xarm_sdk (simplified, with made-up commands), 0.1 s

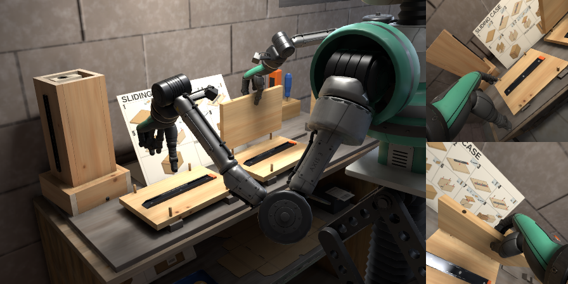R 527 -84 1048, 1 -2 -100, 100 -2 1, 12, tips 15 35 124, 24 62 125, 6 62 125, -10 42 56, -22 42 51. L 397 401 1041, 0 0 -100, -97 26 0, 96, tips 15 12 123, 24 -105 124, 7 -106 126, -10 -40 66, -21 -39 59. Base. Camera -333 945 1454, 66 -64 -38, -70 -71 -3
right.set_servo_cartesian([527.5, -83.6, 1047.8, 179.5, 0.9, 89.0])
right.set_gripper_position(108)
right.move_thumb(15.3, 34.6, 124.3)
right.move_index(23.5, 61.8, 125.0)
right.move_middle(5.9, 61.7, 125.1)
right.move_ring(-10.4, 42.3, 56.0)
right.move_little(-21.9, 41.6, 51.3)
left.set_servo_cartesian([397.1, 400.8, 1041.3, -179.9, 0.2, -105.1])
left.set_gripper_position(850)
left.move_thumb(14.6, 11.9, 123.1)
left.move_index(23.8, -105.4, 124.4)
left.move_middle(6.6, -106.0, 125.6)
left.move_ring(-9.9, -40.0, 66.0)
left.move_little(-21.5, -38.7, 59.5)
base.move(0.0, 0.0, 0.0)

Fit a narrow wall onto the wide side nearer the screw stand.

right.set_servo_cartesian([526.7, -83.2, 1046.4, 179.5, 0.9, 89.0])
right.set_gripper_position(0)
right.move_thumb(16.5, 50.7, 119.0)
right.move_index(22.4, 54.3, 122.5)
right.move_middle(6.2, 54.2, 121.3)
right.move_ring(-10.6, 42.6, 55.7)
right.move_little(-21.2, 40.7, 52.1)
left.set_servo_cartesian([396.7, 400.8, 1041.4, -179.8, 0.1, -105.1])
left.move_index(23.1, -106.2, 124.6)
left.move_middle(6.7, -106.2, 125.5)
left.move_little(-21.2, -38.6, 59.4)
